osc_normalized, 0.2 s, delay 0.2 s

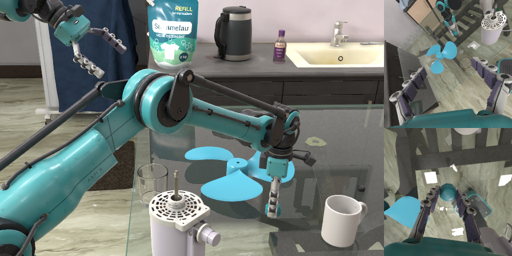R 750 -183 67, 0 0 -100, -85 -53 0, 41. L 545 238 410, 48 -60 -64, -87 -40 -28, 110. Camera -105 -754 769, 62 65 -43, 73 -69 1

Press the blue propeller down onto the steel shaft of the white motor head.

[-0.040, -0.048, 0.280, 0.000, -0.001, -0.225, 0.47, 0.150, -0.082, -0.108, 0.355, -0.317, -0.349, -0.85]
